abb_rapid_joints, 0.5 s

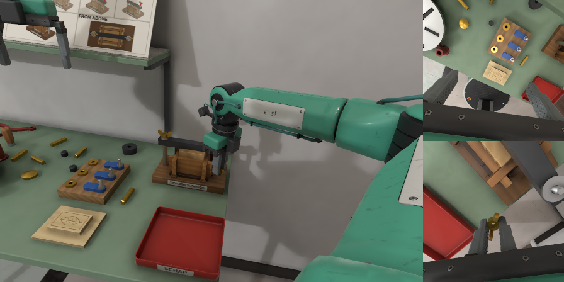R joints 96 58 -103 95 -88 82 -4, 610 -384 121, 0 -1 -100, 65 -76 0, 17. L joints 115 13 -100 64 114 -97 50, 684 47 374, 0 0 -100, 0 -100 0, 110. Torso joints 590. Camera 119 -240 503, 84 -19 -50, -17 -98 10
T_ROB_R: MoveAbsJ [95.6,58.1,-103.2,94.5,-88.2,81.5,-4.4], vmax, fine, tool0;
T_ROB_R: g_MoveTo 16.7;
T_ROB_L: MoveAbsJ [114.9,12.5,-100.2,63.5,113.6,-96.8,50.3], vmax, fine, tool0;
T_ROB_L: g_MoveTo 110.0;
Set_torso [590.3];

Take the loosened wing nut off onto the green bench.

T_ROB_R: MoveAbsJ [90.0,60.3,-104.1,100.7,-93.1,76.6,44.5], vmax, fine, tool0;
T_ROB_R: g_MoveTo 0.0;
T_ROB_L: MoveAbsJ [114.8,12.6,-100.3,63.6,113.6,-96.8,50.3], vmax, fine, tool0;
